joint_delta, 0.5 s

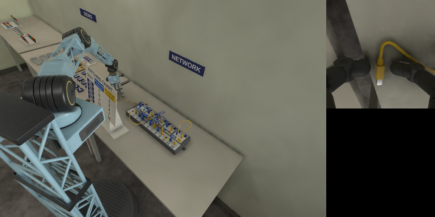R joints -35 87 -23 58 36 43 129, 800 333 4, -2 0 -100, -56 -83 1, 28, tips 0 -27 158, 30 124 158, 0 24 160, -30 122 159. Torso joints 773. Base. Camera -250 -558 1050, 68 26 -69, 41 -91 6

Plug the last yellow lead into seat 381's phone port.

R501500501500501498499492t500504500i500501500m500495499r500503497
